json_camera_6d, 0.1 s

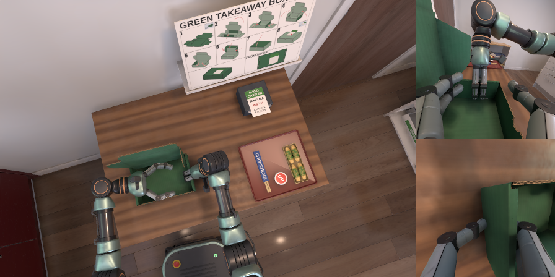R -61 155 1120, -36 32 88, -90 11 -41, 5, tips 0 -6 141, 12 16 147, -12 16 147. L -141 155 1015, 98 -8 21, 14 94 -30, 79, tips 0 49 145, 12 -48 147, -12 -48 147. Base. Camera 1147, 0 -21 -98
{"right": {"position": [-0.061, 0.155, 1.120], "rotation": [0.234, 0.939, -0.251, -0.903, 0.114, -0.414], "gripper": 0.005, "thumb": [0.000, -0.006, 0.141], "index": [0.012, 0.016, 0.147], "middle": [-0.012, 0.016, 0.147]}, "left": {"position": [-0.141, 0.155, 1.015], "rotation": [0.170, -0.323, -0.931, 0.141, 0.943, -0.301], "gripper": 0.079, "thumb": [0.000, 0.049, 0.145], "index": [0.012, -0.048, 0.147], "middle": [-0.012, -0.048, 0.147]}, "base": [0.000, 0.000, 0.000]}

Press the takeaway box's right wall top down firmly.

{"right": {"position": [-0.061, 0.155, 1.121], "rotation": [0.234, 0.939, -0.251, -0.903, 0.114, -0.414], "gripper": 0.000, "thumb": [0.000, 0.000, 0.138], "index": [0.012, 0.010, 0.144], "middle": [-0.012, 0.011, 0.146]}, "left": {"position": [-0.122, 0.147, 1.021], "rotation": [0.174, -0.323, -0.930, 0.143, 0.943, -0.301], "gripper": 0.080, "thumb": [0.000, 0.049, 0.145], "index": [0.012, -0.048, 0.147], "middle": [-0.012, -0.049, 0.147]}, "base": [0.000, 0.000, 0.000]}
